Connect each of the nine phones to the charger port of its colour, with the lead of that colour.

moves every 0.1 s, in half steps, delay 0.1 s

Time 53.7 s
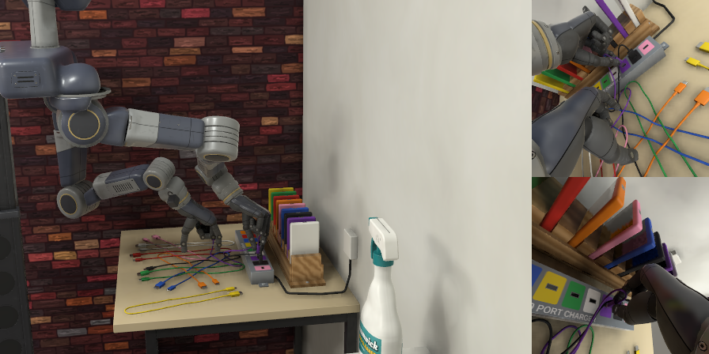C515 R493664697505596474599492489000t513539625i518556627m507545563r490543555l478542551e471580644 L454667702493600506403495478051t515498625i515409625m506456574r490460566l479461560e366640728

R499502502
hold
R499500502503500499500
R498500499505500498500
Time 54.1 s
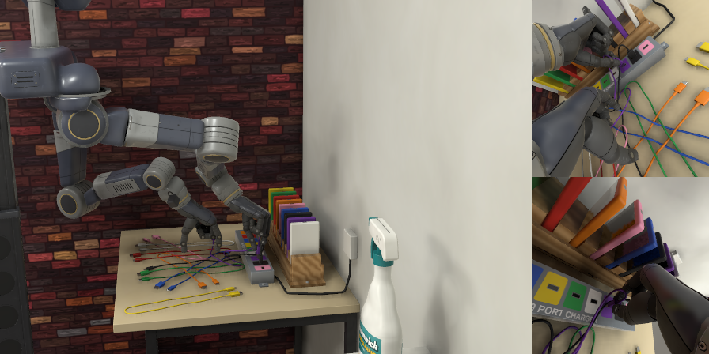C515 R493665698505596474599492489000t513539625i518556627m507545563r490543555l478542551e471581645 L454667702493600506403495478051t515498625i515409625m506456574r490460566l479461560e366640728

R499502493512496497500
R496502489520496496500
R495502487524508496500e507504463
R494504488523518493500e502508477
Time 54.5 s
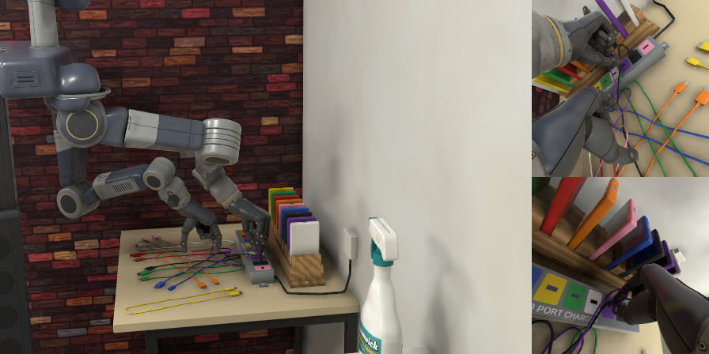C515 R493665697507599484599491489000t513539625i518556627m507545563r490543555l478542551e472581640 L454667702493600506403495478051t515498625i515409625m507456574r490460566l479461560e366640728

R493506492518510491500
R491506496509498491500
R498506499496496503500
R503508504489498515500
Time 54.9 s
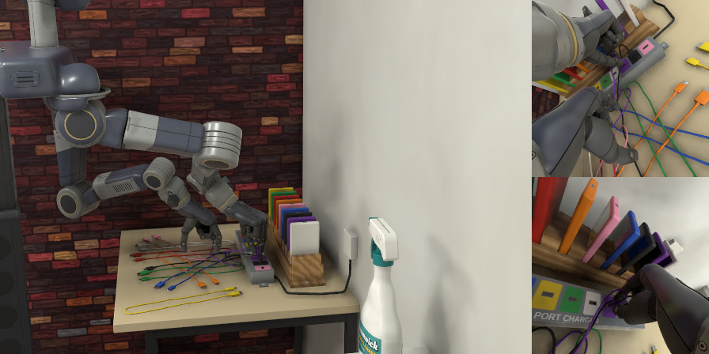C515 R492666696512599494598487483000t513539625i518556627m507545563r490543555l478542551e473582635 L454667702493600506403495478051t515498625i515409625m506456574r490460566l479461560e366640728

R501508503493500510500
R496506500501500498500
R495506497503500495500
R495506497
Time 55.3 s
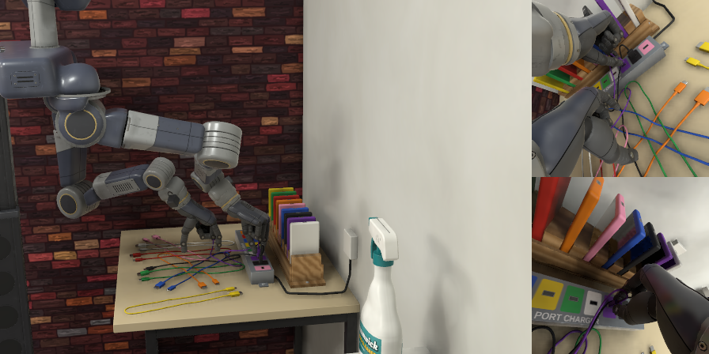C515 R493666696509599492598490484000t512539625i518556627m507545563r490543555l478542551e473582636 L454667702493600506403495478051t515498625i515409625m506456574r490460566l479461560e366640728

R496506498500498500500
hold
hold
R495510497503500495500t504517494i501482493r500500501
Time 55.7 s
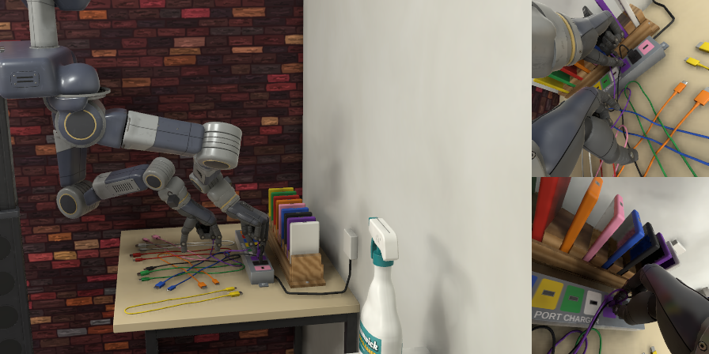C515 R493666696510599493598489484000t512539625i518556627m507545563r490543555l478542551e473582636 L454667702493600506403495478051t515498625i515409625m506456574r490460566l479461560e366640728

R493516497504500491500t505526489i503473487m500500501l500500501e497508505
R495518496505500503500t506531486i505468484e500502496
R502518496504500515500
R497518501492500507500m500500499
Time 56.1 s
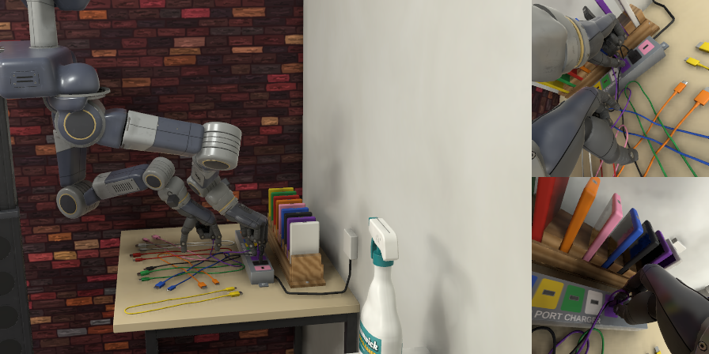C515 R493667696511599496598489483000t511540624i517556626m507545564r490543556l478542552e473582635 L454667702493600506403495478051t515498625i515409625m506456574r490460566l479461560e366640728

R491522505483500494500t508530486i506468483r500500499l501500499
R494522504487500500500
R501522498497500512500
R497522492508498506500
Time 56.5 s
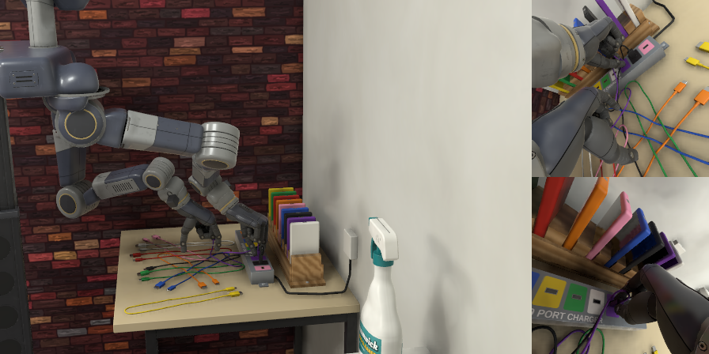C515 R493668697510599489598488484000t509541624i516556626m507545563r490543556l478542551e472583639 L454667702493600506403495478051t515498625i515409625m506456574r490460566l479461560e366640728

R494522490512498494500
R493522492504500497500
R495520496496500505500
R495512497
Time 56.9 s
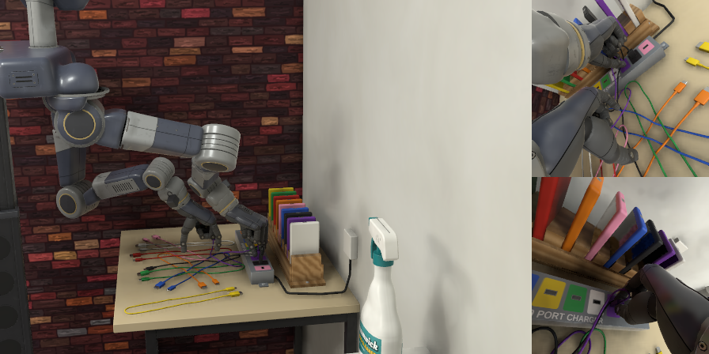C515 R493668696512599494598488484000t509541624i516555626m507545563r490543556l478542551e472584636 L454667702493600506403495478051t515498625i515409625m506456574r490460566l479461560e366640728

R495504496
R495498496e502492501
R495492496
hold
